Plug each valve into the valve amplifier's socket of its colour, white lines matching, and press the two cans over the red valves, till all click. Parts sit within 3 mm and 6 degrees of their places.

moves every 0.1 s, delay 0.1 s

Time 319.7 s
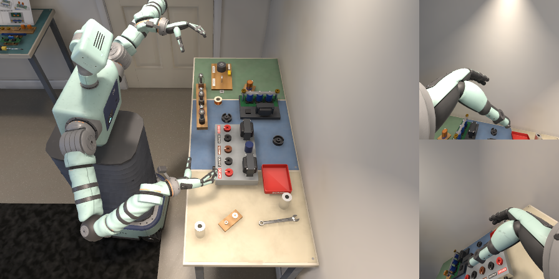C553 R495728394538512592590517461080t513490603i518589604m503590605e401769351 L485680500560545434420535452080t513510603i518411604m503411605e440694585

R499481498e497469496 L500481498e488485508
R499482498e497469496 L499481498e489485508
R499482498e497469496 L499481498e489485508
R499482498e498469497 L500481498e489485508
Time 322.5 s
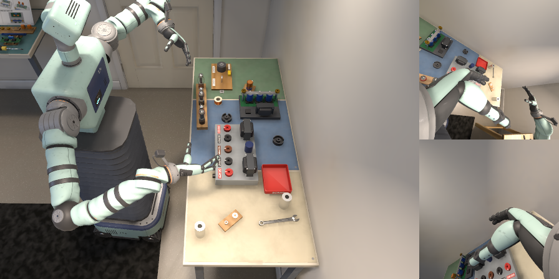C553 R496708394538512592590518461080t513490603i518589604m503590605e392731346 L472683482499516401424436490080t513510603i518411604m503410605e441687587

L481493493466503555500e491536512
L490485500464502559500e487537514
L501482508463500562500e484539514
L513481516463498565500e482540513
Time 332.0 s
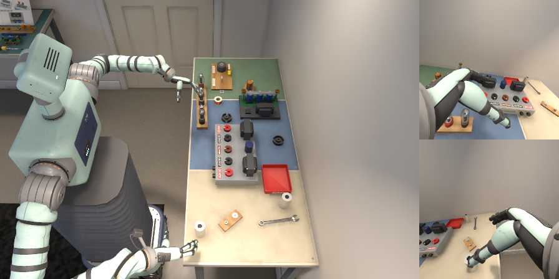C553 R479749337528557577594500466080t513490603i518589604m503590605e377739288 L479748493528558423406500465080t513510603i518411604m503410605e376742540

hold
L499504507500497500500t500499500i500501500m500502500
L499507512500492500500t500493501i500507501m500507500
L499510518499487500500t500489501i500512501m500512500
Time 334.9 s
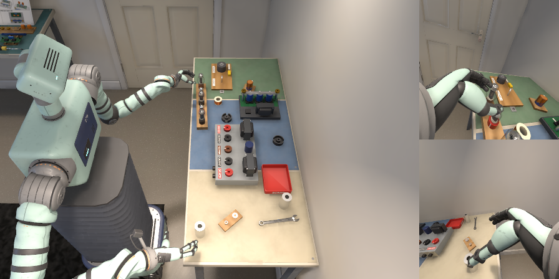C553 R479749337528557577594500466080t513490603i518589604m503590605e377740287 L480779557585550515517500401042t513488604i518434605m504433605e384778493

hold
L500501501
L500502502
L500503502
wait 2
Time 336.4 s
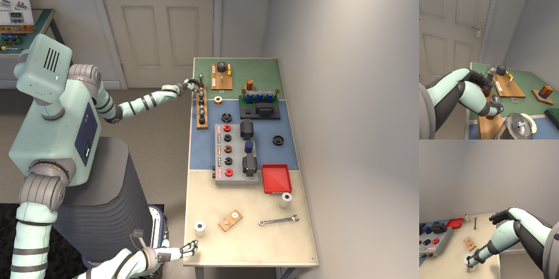C553 R479749337528557577594500466080t513490603i518589604m503590605e377740287 L487796558585550515517500401042t513488604i518434605m504433605e388778494

L502509500
hold
hold
Lt500498500i500503500m500503500
Lt500495500i500505500m500505500
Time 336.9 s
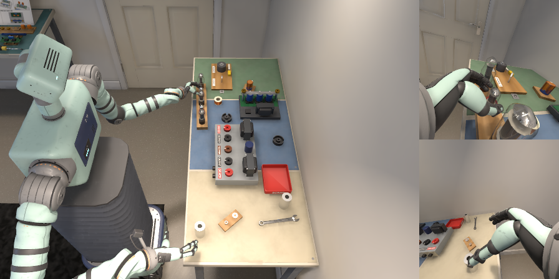C553 R479749337528557577594500466080t513490603i518589604m503590605e377740287 L489800558585550515517500401042t513488604i518434605m504433605e391778494

Li500505500
Lt500496500i500505500m500505500
Lt500496500i500505500m500505500
Li500505500m500505500
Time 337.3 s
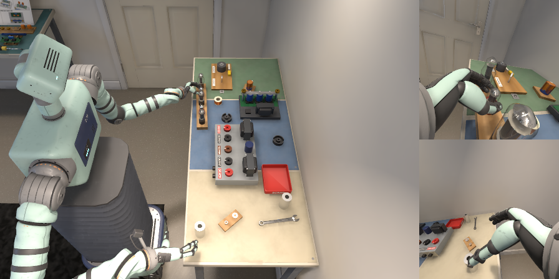C553 R479749337528557577594500466080t513490603i518589604m503590605e377740287 L489800558585550515517500401032t513483604i518439605m504438605e391778494

Lt500496500i500505500m500505500
Lt500496500i500505500m500505500
Lt500496500m500505500
Lt500499500i500502500m499500500
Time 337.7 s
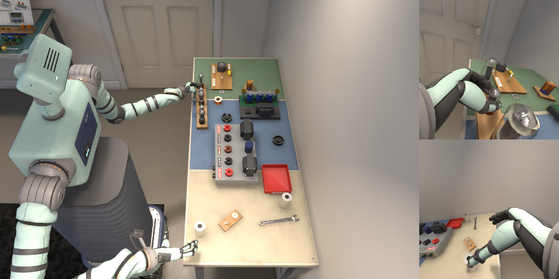C553 R479749337528557577594500466080t513490603i518589604m503590605e377740287 L489800558585550515517500401023t513480605i518444606m504444605e391778494

Lt500493498i500504498m500501499
Lt501487497i500508498m500503499
L500500501t501484496i500510497m501505498
L500492500
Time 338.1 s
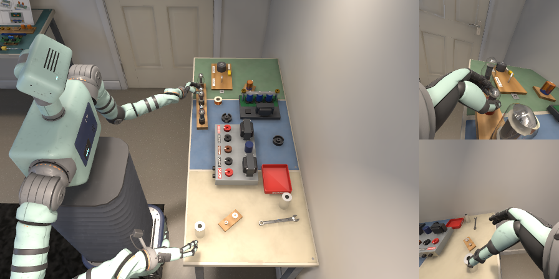C553 R479749337528557577594500466080t513490603i518589604m503590605e377740287 L489800558585550515517500401021t513479604i518446605m503445605e391778494

L499483500t501485496i499511497m500506498
L499475500e496498507
L500467500
L500459500
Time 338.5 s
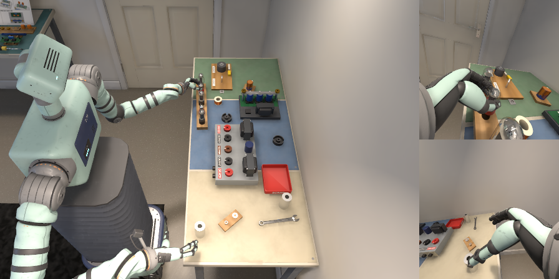C553 R479749337528557577594500466080t513490603i518589604m503590605e377740287 L488791558585550515517500401020t513479604i518446606m503446605e390777495

L500453499
L502453492500502499500e508497506
L504457483500503499500e509498503
L508471470500504500500e509501493
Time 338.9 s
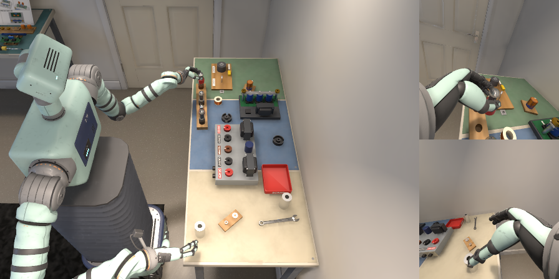C553 R479749337528557577594500466080t513490603i518589604m503590605e377740288 L489770556586550513515500401020t513479604i518446606m503446605e392776497

L511486458500506500500e507504484
L513495452500507500500e501503487
L513499451500508500500e498502495
L512501452500508500500e497500501
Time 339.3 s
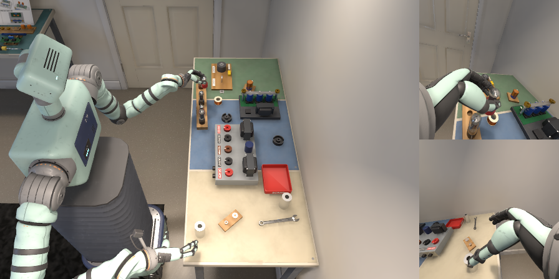C553 R479749337528557577594500466080t513490603i518589604m503590605e377740288 L494764537586550506507500400020t513479604i518446606m503446605e395777493

L512502452500508500500e500501499
L512502452500508500500e502500500
L512502451499508500500e505500496
L513502451499508500500e508499495
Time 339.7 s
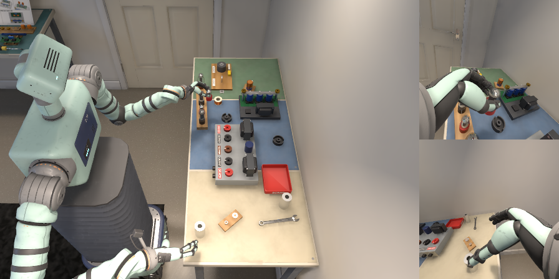C553 R479749337528557577594500466080t513490603i518589604m503590605e377740287 L500764515586550496495501400020t513479604i518446606m503446605e395777492

L513501452500508500500e510499497
L512501452500508500500e512499494
L512501452499507500500e514498496
L513501452499507500500e516497496
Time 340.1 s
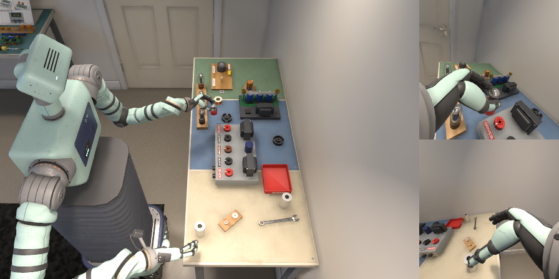C553 R479749337528557577594500466080t513490603i518589604m503590605e377740288 L506764493585550486484500401020t513479604i518446606m503446605e399777489

L513501452500508500500e518496498
L512501452500508500500e519496494
L512501452500508500500e517497486
L512501452500508500500e517497481
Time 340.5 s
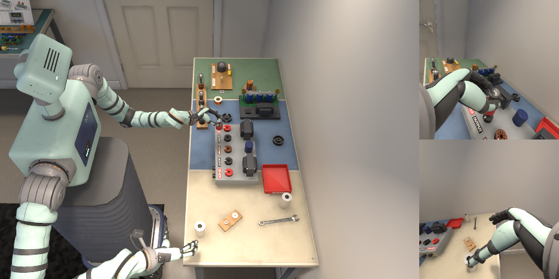C553 R479749337528557577594500466080t513490603i518589604m503590605e377740287 L511764474584550478475500403020t513479604i518446606m503446605e407776487

L512501452499508500500e517496480
L512501452499508500500e517494480
L512501452500508500500e518493480
L512504453500507500500e517492481
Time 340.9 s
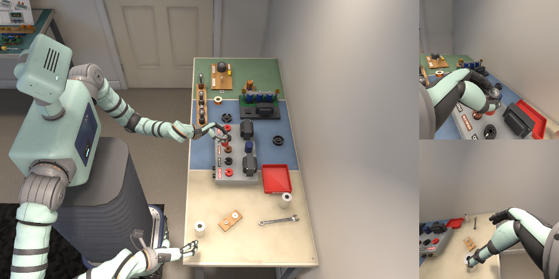C553 R479749337528557577594500466080t513490603i518589604m503590605e377740287 L517764451581550469464500407020t513479604i518446606m503446605e415774478

L511511456499507500500e515492483
L508524468499506500500e507496491
L504536482e501499498
L501534493500502500500
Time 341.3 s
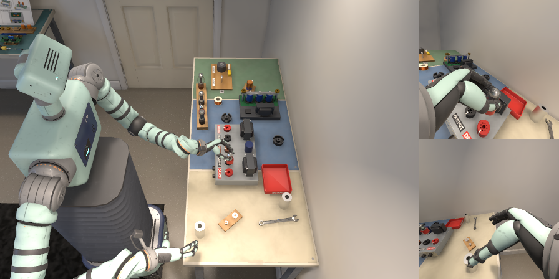C553 R479749337528557577594500466080t513490603i518589604m503590605e377740288 L522770432577550461455500411020t513479604i518446606m503446605e421771471

L500524499500501500500
L499513501
L499505501
hold
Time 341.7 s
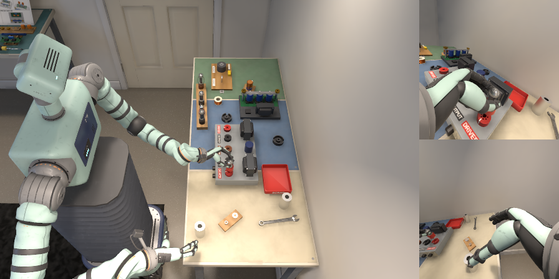C553 R479749337528557577594500466080t513490603i518589604m503590605e377739288 L523780430577550460454500411020t513479604i518446606m503446605e420771471

hold
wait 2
L499503502501501501500
L500506503502502502500
L500509502501502502500
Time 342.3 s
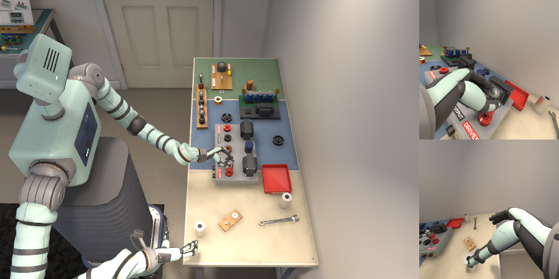C553 R479749337528557577594500466080t513490603i518589604m503590605e377739288 L523781431576551460453501412020t513479604i518446606m503446605e420771472

L499510501
L499511501
L499510501
L499506500
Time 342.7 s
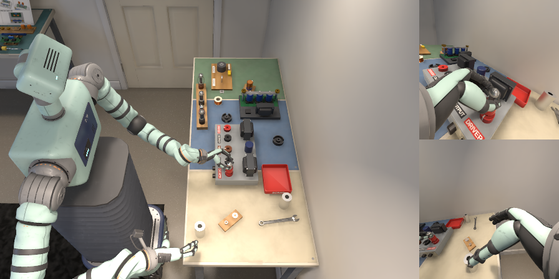C553 R479749337528557577594500466080t513490603i518589604m503590605e377739288 L523786431575552459452500412020t513479604i518446606m503446605e420771473

hold
hold
hold
L500504501t502474491i499517493m501508497
L500508501t505463482i499525488m501513494
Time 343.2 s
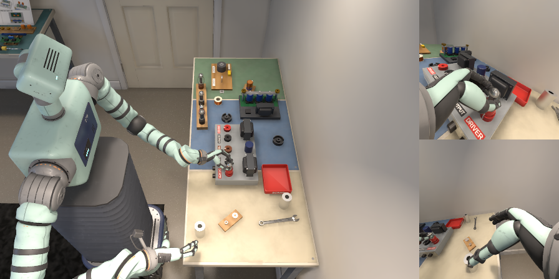C553 R479749337528557577594500466080t513490603i518589604m503590605e377739288 L523786431575552459452500413020t513479604i518446606m503446605e420771472

L499509501t505461480i499526487m501514494
L499510500t505460479i499527487m500514494
L499513500
L499514501t503461479e502500503
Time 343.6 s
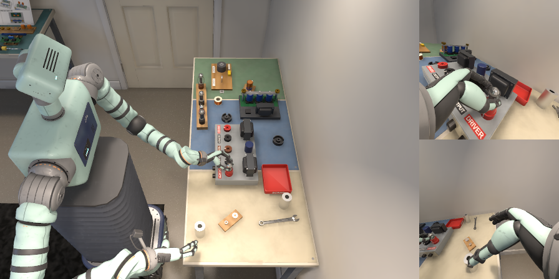C553 R479749337528557577594500466080t513490603i518589604m503590605e377739288 L523788431575552459452500413018t515478604i517447605m504446605e420771472

L500514502t503461479e502500503
hold
hold
L500508502
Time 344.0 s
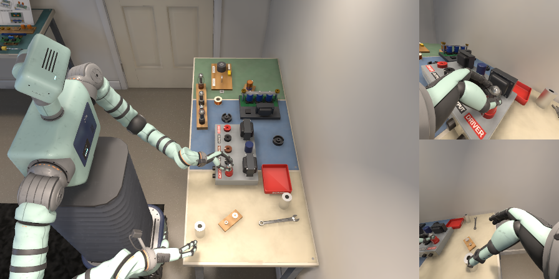C553 R479749337528557577594500466080t513490603i518589604m503590605e377740288 L523789431575551459451501413018t517477604i519446606m503446605e420771473

L500503502
L500499502
L500496502
L500496502
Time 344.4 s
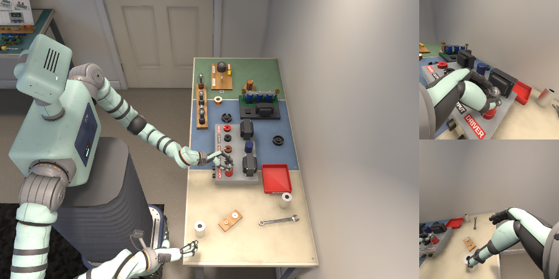C553 R479749337527557577594500466080t513490603i518589604m503590605e377740288 L523788431575552459451501413018t515477604i518447606m502446605e420771473

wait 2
Lt504469487i499521491m502511496
L499498502t501489497i500507498m501504499
Lt500501500i500499500m500499500
Li500499500
Lt500500499i500498500m499498500
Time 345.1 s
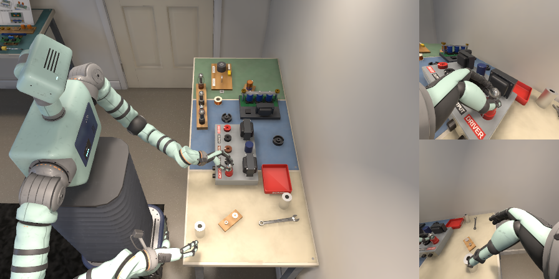C553 R479749337527557577594500466080t513490603i518589604m503590605e377739287 L523788431574553459452500413021t514480604i518446606m503445605e420771473

Lt501500500i500498500m499497500
Lt501504500i500494500m500494500
Lt500509500i500489500m501489500
Lt499511500i500488500m501488500
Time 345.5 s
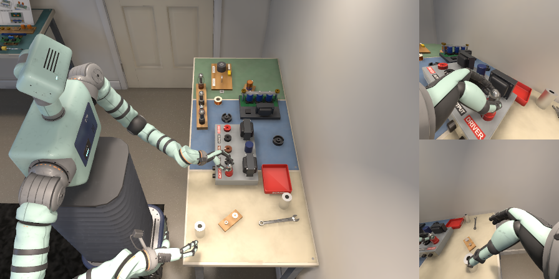C553 R479749337528557577594500466080t513490603i518589604m503590605e377739288 L523787431575552459452500412027t514482604i518443606m502442605e420771473

Lt499507500m501492500
hold
Lt499500500
L499500501t500499500
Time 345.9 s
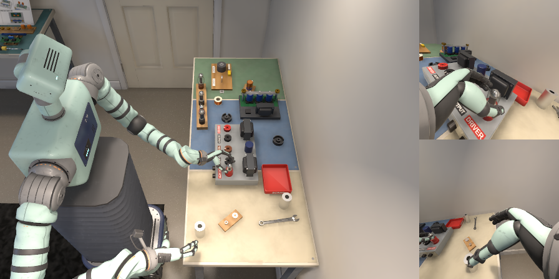C553 R479749337528557577594500466080t513490603i518589604m503590605e377739288 L523787431575552459452500413047t513491604i518432606m503431605e420771473

L497494501
L494488503
L491483507
L489481513500499500500e493504508
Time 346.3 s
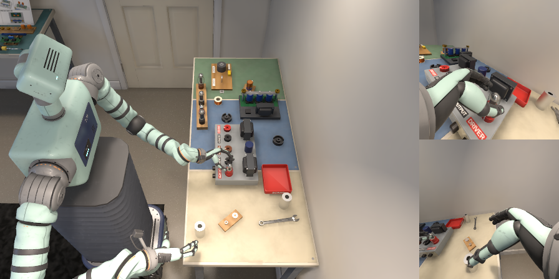C553 R479749337527557577594500466080t513490603i518589604m503590605e377739288 L521783432575552459451500413047t513490604i518431606m503431605e419772473

L487486525500496500500e489505513
L485494538500493500500e483507516
L484498545500492500500e479507518
L484500547500492499500e478507518
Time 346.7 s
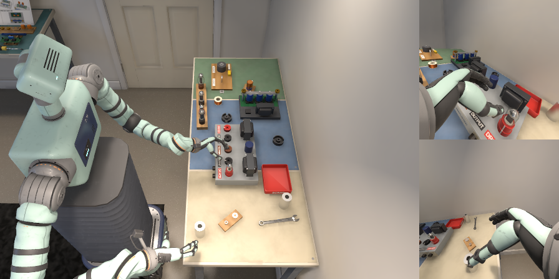C553 R479749337527557577594500466080t513490603i518589604m503590605e377739288 L516778442577553463456500410047t513490604i518431606m503431605e413774478

L484501547500491499500e479505518
L484501547500491499500e480504518
L485500547500491499500e480502517
L485501547500491500500e480501516
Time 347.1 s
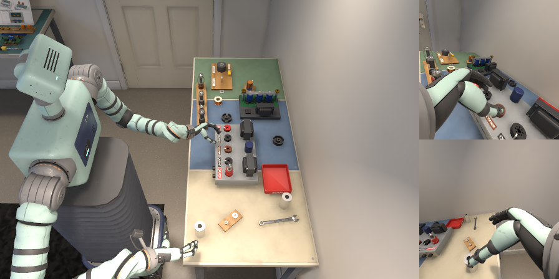C553 R479749337527557577594500466080t513490603i518589604m503590605e377740287 L508778466582552474470500405047t513490604i518431606m503431605e403777487

L484501547500491500500e481500516
L484501546500491500500e481500516
L484501546500491499500e482499516
L485501546500491499500e482498515
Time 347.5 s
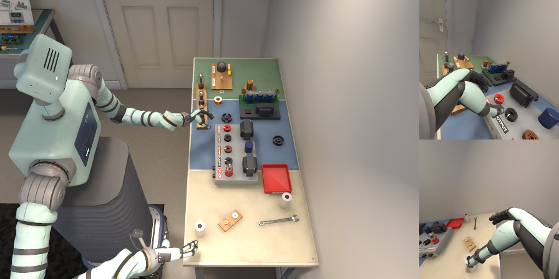C553 R479749337528557577594500466080t513490603i518589604m503590605e377740288 L501778487584552485483500402047t513490604i518431606m503431605e395777494

L485500547500491500500e483497514
L484500547500491500500e484496514
L484501546501491499500e484495514
L485501546501491499500e485495514
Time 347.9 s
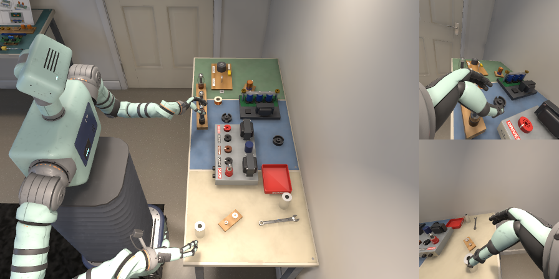C553 R479749337528557577594500466080t513490603i518589604m503590605e377740287 L494778508586551496496500400047t513490604i518431606m503431605e387775501

L485500546500491500500e487497506
L485501546500491500500e488500500
L485501545500492500500
L486501542500492500500
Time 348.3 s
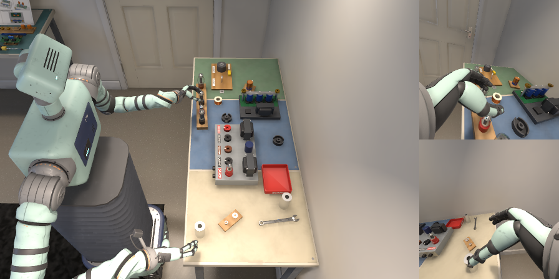C553 R479749337528557577594500466080t513490603i518589604m503590605e377739288 L487777529586550507509500400047t513490604i518431606m503431605e380774505

L489501533501493499500
L493501521501495499500e497497507
L496501510500498500500e499497505
L499501503
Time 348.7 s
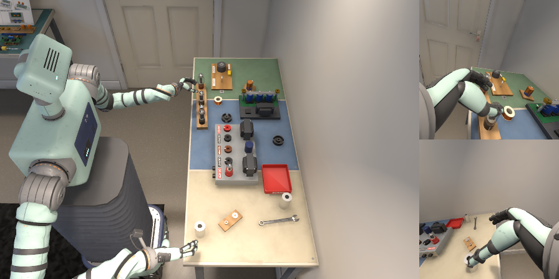C553 R479749337528557577594500466080t513490603i518589604m503590605e377740287 L483777542585550515517500401047t513490604i518431606m503431605e377772508

hold
hold
hold
L502507500
L506514500
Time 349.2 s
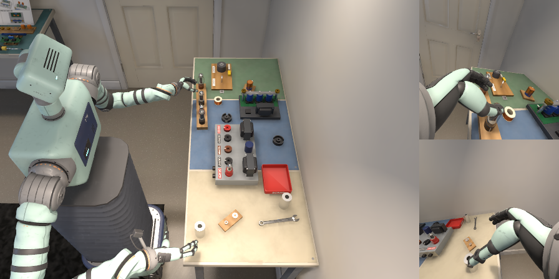C553 R479749337528557577594500466080t513490603i518589604m503590605e377740288 L483778542585550514517500401047t513490604i518431606m503431605e377772509

L508519500
L510523501500499500500
L510524501e510506488
L508521501e508505489
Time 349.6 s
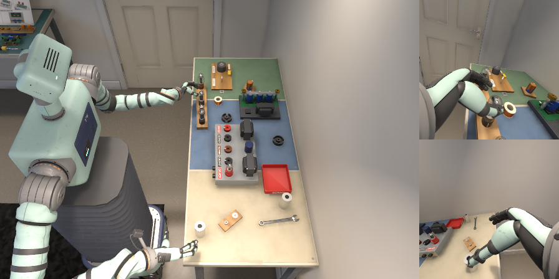C553 R479749337528557577594500466080t513490603i518589604m503590605e377740288 L487786542585550515517500402047t513490604i518431606m503431605e380773507

L506516501
L503512501
hold
L500502500
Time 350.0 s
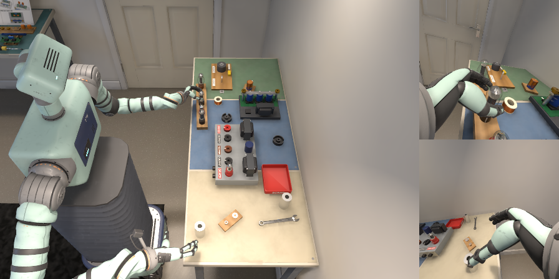C553 R479749337528557577594500466080t513490603i518589604m503590605e377739288 L489792542585550515517500402047t513490604i518431606m503431605e383774504

hold
L500501500
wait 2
Lt500495500i500505500m500505500
hold
Lt500495500m500505500
Lt500496500i500506500m500505500
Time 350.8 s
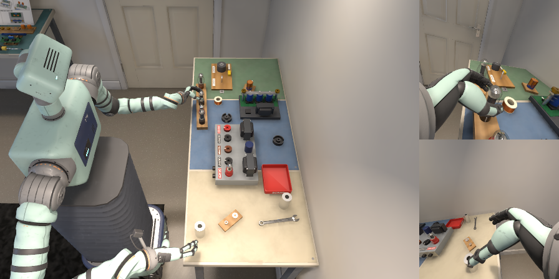C553 R479749337528557577594500466080t513490603i518589604m503590605e377739288 L489792542585550515517500402043t513488605i518433606m503433605e383774504

Lt500496500i500507500m500505500
Lt500496500i500507500m500505500
Lt500496500i500507500m500505500
Lt500496500i500503500m500505500
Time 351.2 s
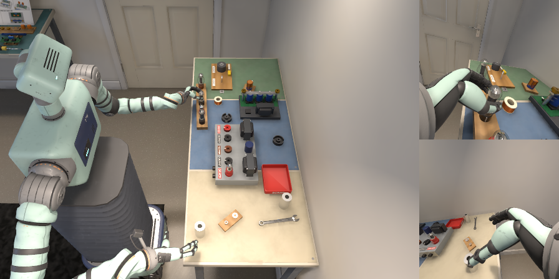C553 R479749337528557577594500466080t513490603i518589604m503590605e377739288 L489792542585550515517500402030t513483605i518441606m503440605e383774504

Lt500501500i500501499m500505500
Lt500496499i500505498m500501499
Lt500489498i500509498m500502499
Lt501483496i499511497m500503498
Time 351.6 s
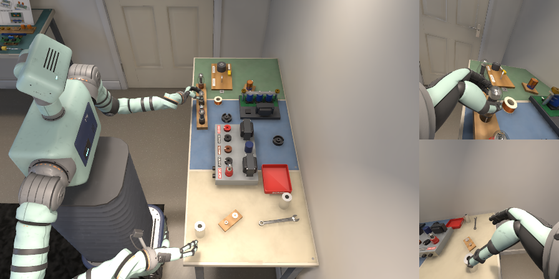C553 R479749337528557577594500466080t513490603i518589604m503590605e377739288 L489792542585550515517500402028t513484605i518444605m503443606e383774504

L500496500t501483496i499511497
L500488500i499511497m501505499
L500480498500501500500
L501473495500503500500e501498506
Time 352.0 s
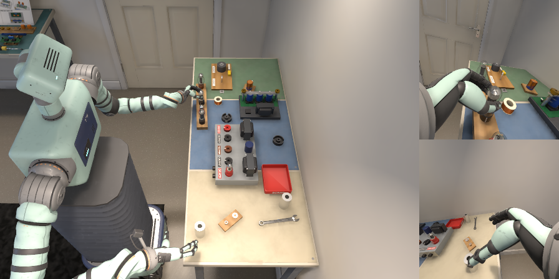C553 R479749337528557577594500466080t513490603i518589604m503590605e377739288 L489790542585550515517500402025t512481604i518445605m503443605e383774504

L503466489500506500500m500505498e501496510
L506460482500510500500e503494512
L509461475500514500500e504493513
L511466470500516500500e506493514
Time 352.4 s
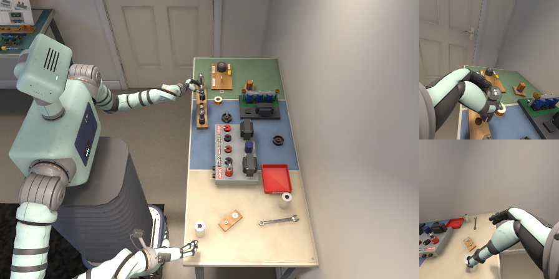C553 R479749337528557577594500466080t513490603i518589604m503590605e377739287 L491775537586550507508500400025t512482604i518445606m504443605e384773507

L512476465500517500500e507494512
L514487461500518499500e507494510
L515494459500518499500e508494509
L515498457500519500500e510494508
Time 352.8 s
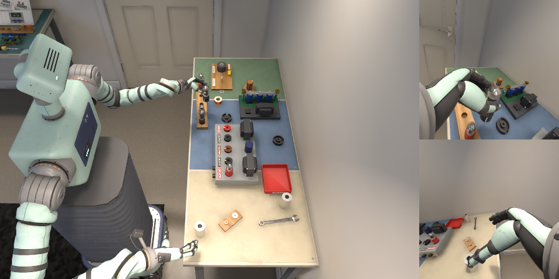C553 R479749337528557577594500466080t513490603i518589604m503590605e377740287 L497763521585550486483500401025t512482604i518445606m503443605e387770512

L515501456500519500500e512494508
L516502457499518500500e514494507
L516502457499518500500e517493507
L516501457500519500500t503484497
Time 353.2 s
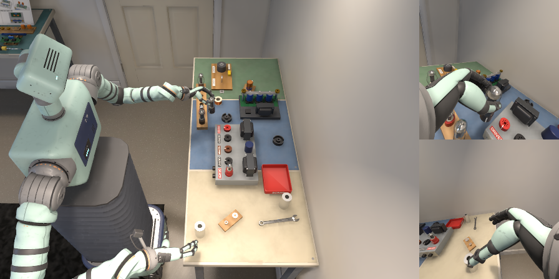C553 R479749337528557577594500466080t513490603i518589604m503590605e377740288 L504763501578550463457500410025t512482604i518445606m503443605e393768515

L516501457500519500500
L516501456499518500500
L516502457499518500500e526489503
L517502457500518500500e529487504
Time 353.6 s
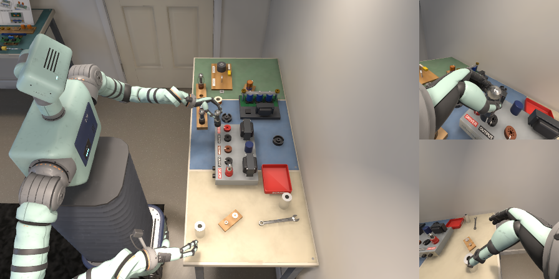C553 R479749337528557577594500466080t513490603i518589604m503590605e377740288 L511763481565550443434500425025t513482605i518445606m503443605e402765516

L517503456500518500500e531487500
L517506456500518500500e531487497
L517510456500517500500
L516516458499515500500
